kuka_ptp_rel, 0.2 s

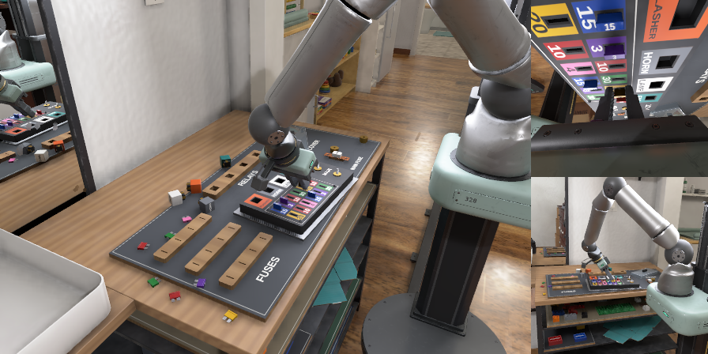R joints 34 45 -23 110 -11 53 139, 209 -371 58, -57 7 -82, -9 -100 -2, 17. Torso joints 481. Base. Camera 948 -71 521, -77 -41 -49, -47 88 0

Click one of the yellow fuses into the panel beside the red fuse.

PTP_REL {A1 0.05, A2 0.49, A3 0.05, A4 -0.16, A5 0.13, A6 -0.29, A7 0.03}
GRIP(0.0)
